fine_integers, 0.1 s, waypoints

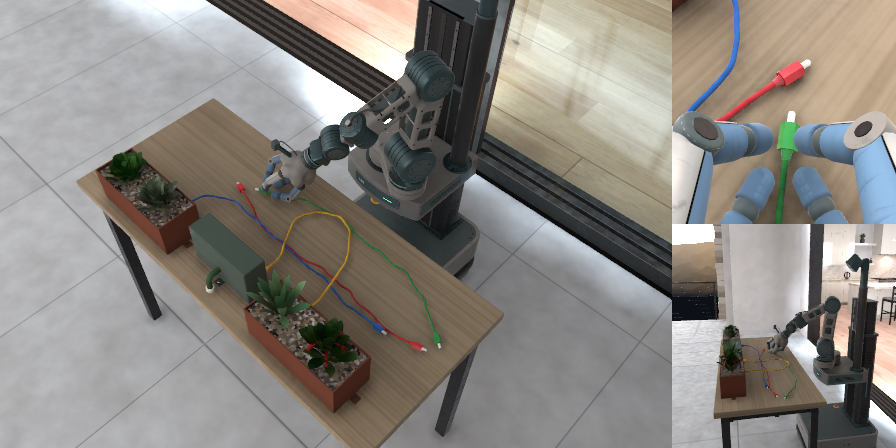R 449 -98 38, 42 -54 -73, -88 -3 -48, 28, tips 0 -24 158, 23 0 157, 0 23 158, -24 0 157. Camera 1175 915 1415, -43 -45 -78, -72 70 -1
44949,-9788,3774,19155,-21527,11307,2801,0,-2397,15782,2335,0,15731,0,2304,15758,-2363,0,15708

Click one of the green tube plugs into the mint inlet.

45237,-10067,2774,19203,-21538,11366,1961,0,-1797,15782,1834,0,15731,0,1804,15758,-1963,0,15708
